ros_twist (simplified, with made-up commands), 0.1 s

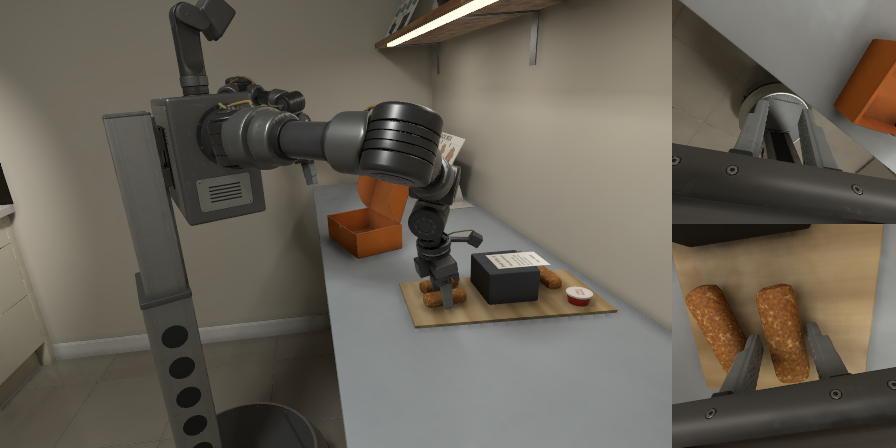R 428 -445 29, 25 9 -96, -28 -95 -16, 46. L 457 300 162, 6 -21 -97, 9 -97 22, 32. Base. Camera -139 -1092 490, 42 85 -31, 88 -46 -8

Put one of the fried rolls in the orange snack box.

right_twist: {linear: {x: 0.000, y: 0.000, z: 0.000}, angular: {x: 0.00, y: 0.00, z: 0.00}}
right_gripper: {position: 0.043}
left_twist: {linear: {x: 0.000, y: 0.000, z: 0.000}, angular: {x: 0.00, y: 0.00, z: 0.00}}
left_gripper: {position: 0.032}
cmd_vel: {linear: {x: 0.000, y: 0.000}, angular: {z: 0.00}}
